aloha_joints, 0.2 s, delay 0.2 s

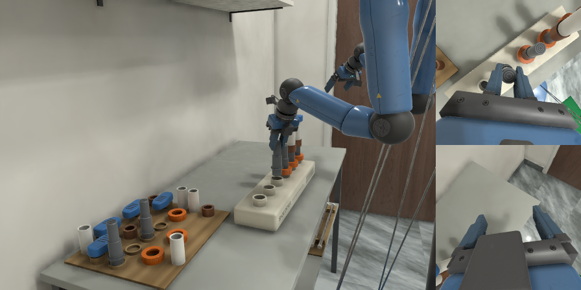R joints 24 -3 131 0 -83 0, 489 -398 348, 65 -29 -71, -40 -91 0, 94. L joints -6 -18 125 9 -82 161, 409 147 212, 41 -20 -89, -44 -90 0, 25. Torso joints 802. Base. Camera -314 1080 542, 71 -65 -27, -68 -73 -5
[-0.105, -0.308, 2.189, 0.156, -1.436, 2.805, 0.27, 0.421, -0.059, 2.285, 0.003, -1.442, -0.004, 1.00, 0.802, 0.000, 0.000, 0.000]

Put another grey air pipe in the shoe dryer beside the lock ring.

[-0.097, -0.308, 2.154, 0.168, -1.404, 2.795, 0.18, 0.421, -0.059, 2.285, 0.003, -1.442, -0.004, 1.00, 0.802, 0.000, 0.000, 0.000]
